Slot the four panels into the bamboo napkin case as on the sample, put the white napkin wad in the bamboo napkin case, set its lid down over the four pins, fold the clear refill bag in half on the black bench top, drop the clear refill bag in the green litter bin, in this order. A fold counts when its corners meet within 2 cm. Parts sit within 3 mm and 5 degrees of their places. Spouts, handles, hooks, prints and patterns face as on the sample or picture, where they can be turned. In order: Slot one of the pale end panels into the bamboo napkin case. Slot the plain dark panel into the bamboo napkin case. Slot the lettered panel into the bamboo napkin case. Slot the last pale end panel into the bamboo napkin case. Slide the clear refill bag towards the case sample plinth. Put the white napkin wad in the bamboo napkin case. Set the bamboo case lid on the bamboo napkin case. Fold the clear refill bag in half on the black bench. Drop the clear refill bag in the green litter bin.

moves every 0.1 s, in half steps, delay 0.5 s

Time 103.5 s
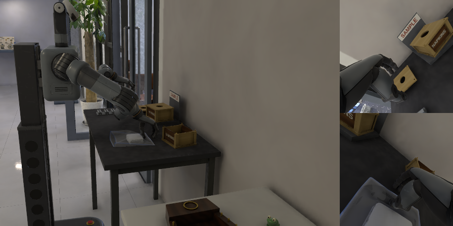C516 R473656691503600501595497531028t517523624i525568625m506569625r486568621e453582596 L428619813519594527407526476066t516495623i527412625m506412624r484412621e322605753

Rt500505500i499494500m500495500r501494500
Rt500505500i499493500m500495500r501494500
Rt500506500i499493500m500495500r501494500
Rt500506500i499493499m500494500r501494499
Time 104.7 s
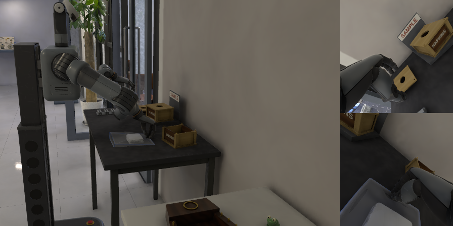C516 R473656691503600501595497531000t517539625i524551625m506550625r487548621e453582596 L428619813519594527407526476066t516495623i527412625m506412624r484412621e322605753

R500478500
R500460500
R498442499
R499430497499500502500e513464488
R496428499t501500500i500501500m500502500r500504500e514460490
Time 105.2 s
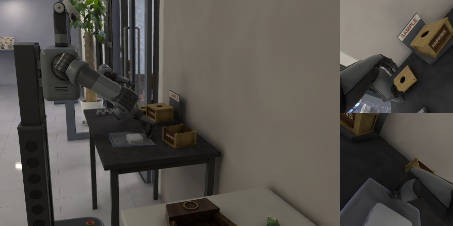C516 R473656691503600501595497531000t516542624i524551625m506549625r487547621e453582596 L428619813519594527407526476066t516495623i527412625m506412624r484412621e322605753

R494430498499500504500t501500499i500502500e512464491
R492430497497500508500i500502500m500502500e509468493
R491428497497500508500t500501499e510462495
R491428497497500508500t500502499i500502500
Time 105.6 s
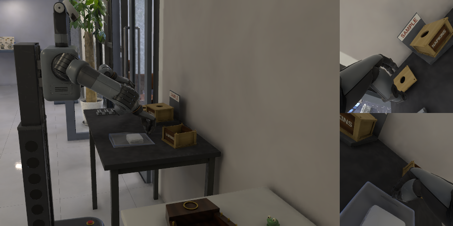C516 R473648691503600501595496531000t516542624i524550625m506549625r487547621e454579594 L428619813519594527407526476066t516495623i527412625m506412624r484412621e322605753

R491430497497500508500t501504499
R489430496497500508500t501504499i500502500
R491428497497500508500m500499500
R491430497497500508500i500502500
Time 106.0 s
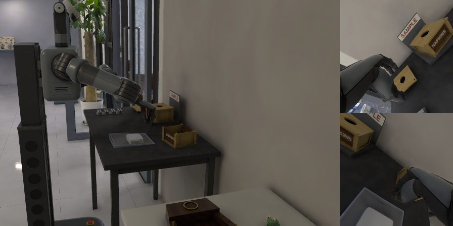C516 R471631690499600500595501532000t516539624i524550625m506551625r487551621e457569592 L428619813519594527407526476066t516495623i527412625m506412624r484412621e322605753

R491430497497500508500i500502500e506460500
R491430497497500508500
R492440497497500508500t501503499
R492458497
